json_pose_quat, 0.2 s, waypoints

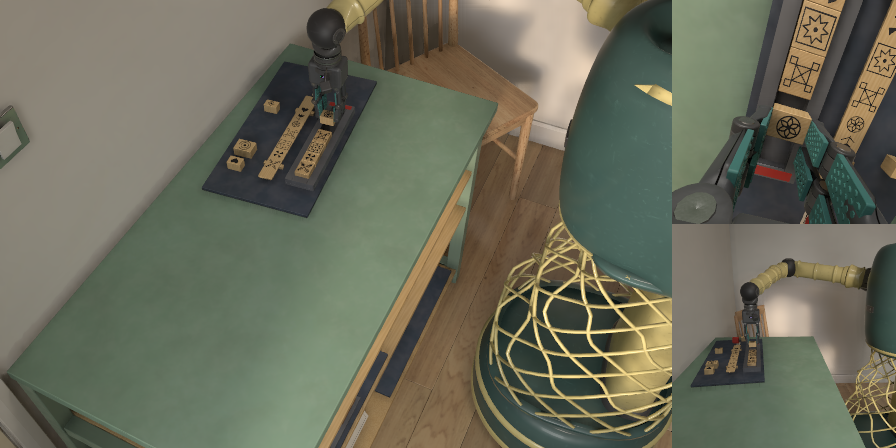R 754 -71 80, 0 0 -100, 100 0 0, 34. Camera 230 1181 1272, 25 -59 -77, -94 -35 -3
{"arm": {"position": [0.754, -0.071, 0.080], "rotation": [0.001, 0.708, 0.706, -0.001], "gripper": 0.034}}

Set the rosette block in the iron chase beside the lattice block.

{"arm": {"position": [0.753, -0.067, 0.069], "rotation": [-0.001, 0.708, 0.706, 0.003], "gripper": 0.024}}
